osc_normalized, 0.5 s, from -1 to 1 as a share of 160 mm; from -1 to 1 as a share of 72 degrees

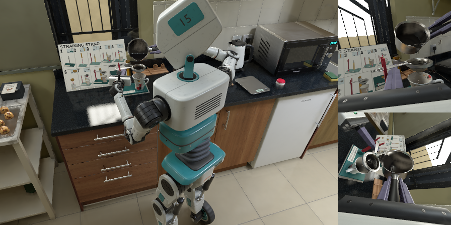R 610 -224 1181, 88 27 -39, 46 -33 82, 26. L 673 -45 1071, 71 -70 0, -70 -71 0, 0. Base. Camera -581 708 1850, 58 -53 -62, -66 -75 3

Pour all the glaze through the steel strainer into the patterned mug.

[0.006, 0.007, 0.006, -0.004, -0.006, 0.007, 0.98, 0.000, 0.000, 0.000, 0.000, 0.000, 0.000, 1.00, 0.000, 0.000, 0.000]
